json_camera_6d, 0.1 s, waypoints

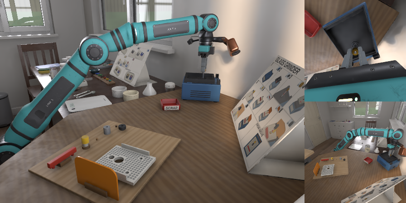R 265 -168 1147, 0 94 35, 39 -33 86, 19. Base. Camera 414, 0 -93 -36
{"arm": {"position": [0.265, -0.168, 1.147], "rotation": [-0.923, -0.134, 0.362, 0.386, -0.326, 0.863], "gripper": 0.019}, "base": [0.000, 0.000, 0.000]}

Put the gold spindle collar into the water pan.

{"arm": {"position": [0.264, -0.138, 1.158], "rotation": [-0.926, -0.130, 0.355, 0.378, -0.332, 0.864], "gripper": 0.000}, "base": [0.000, 0.000, 0.000]}
